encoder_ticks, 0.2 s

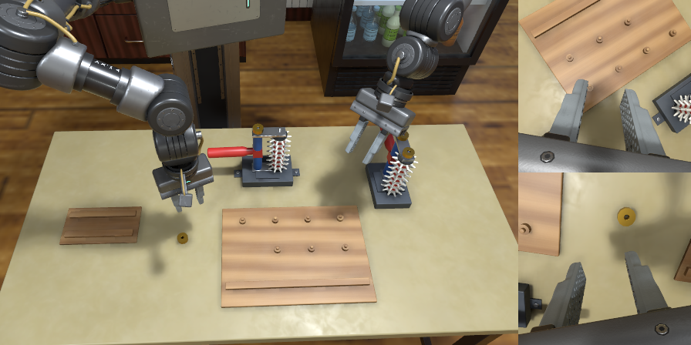R joints 108 18 -124 109 -58 8 -10, 487 -161 885, -1 0 -100, 14 -99 0, 39. L joints 113 46 -114 114 -47 7 -78, 545 198 999, 25 -44 -86, -87 -50 0, 32. Torso joints 705. Base. Camera 1020 -176 1672, -57 19 -80, 29 96 2
3279,2258,634,3291,1389,2139,1931,39,3331,2567,755,3348,1514,2124,1155,32,705,0,0,2048

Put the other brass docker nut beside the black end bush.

3214,2279,604,3232,1412,2091,1771,39,3331,2567,755,3347,1514,2125,1155,32,705,0,0,2048
